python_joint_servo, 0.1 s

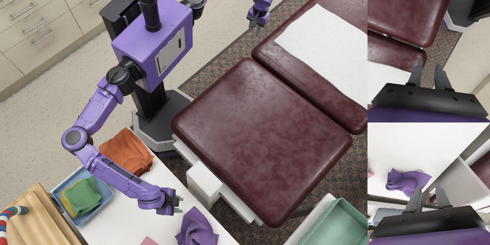R joints 99 87 80 93 -55 -78 -7, 526 -479 894, 36 24 -90, -53 85 1, 34. L joints 78 106 113 132 60 118 -103, 328 407 942, 0 0 -100, -100 0 0, 32. Torso joints 672. Base. Camera 654 -547 2024, -26 30 -92, 80 60 -4
right.servo_j([1.720, 1.515, 1.402, 1.620, -0.956, -1.369, -0.119])
right.gripper.move(0.034)
left.servo_j([1.360, 1.854, 1.969, 2.306, 1.047, 2.063, -1.794])
left.gripper.move(0.032)
torso.move(0.672)
base.move(0.000, 0.000, 0.000)

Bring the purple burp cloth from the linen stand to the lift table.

right.servo_j([1.700, 1.452, 1.380, 1.574, -0.951, -1.273, -0.205])
left.servo_j([1.360, 1.856, 1.970, 2.308, 1.049, 2.063, -1.795])
